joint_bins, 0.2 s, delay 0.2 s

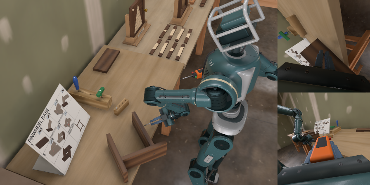R joints -58 8 29 122 -53 67 -110, 205 -241 976, 71 71 -1, 71 -71 0, 42. L joints 76 7 -147 112 23 -102 -158, 378 162 855, 78 35 -53, -62 56 -55, 8. Torso joints 495. Base. Camera -23 1215 2240, 30 -64 -71, -91 -40 -2

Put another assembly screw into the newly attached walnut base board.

128 128 128 128 128 128 128 73 128 134 130 128 124 129 124 20 128 128 128 128
